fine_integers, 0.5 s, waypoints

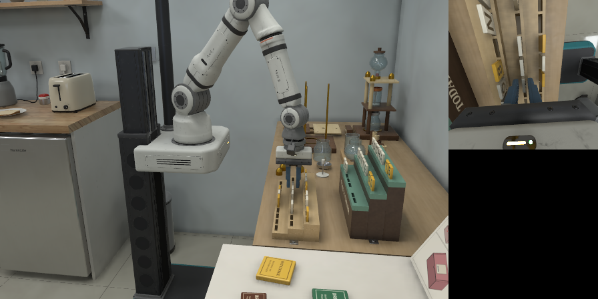R 437 -181 65, 0 0 -100, -100 0 0, 18. Base. Camera 445 -1396 577, -18 93 -31, 98 18 -3
43735,-18074,6520,-22243,22151,-43,1803,0,0,0

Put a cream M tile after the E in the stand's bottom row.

43710,-18051,6064,-22229,22183,-59,3,22,-1,0
